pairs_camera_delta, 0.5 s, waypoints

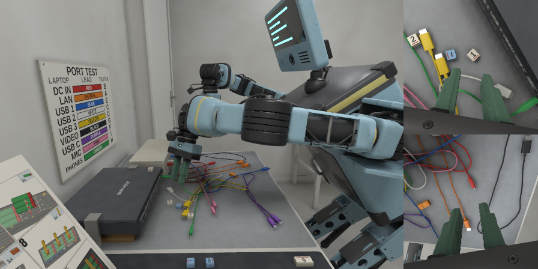R 35 -61 1001, 0 97 23, -33 -22 92, 23. L -78 142 737, -23 97 0, -71 -16 69, 27. Base. Camera 398, -3 -97 -25

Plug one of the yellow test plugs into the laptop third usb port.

R: position x=+0 y=+0 z=+0 | L: position x=+34 y=+18 z=-60 rotation rx=-0.6 ry=-29.3 rz=-7.8 | base forward=+0 left=+0 turn_left=+0.0
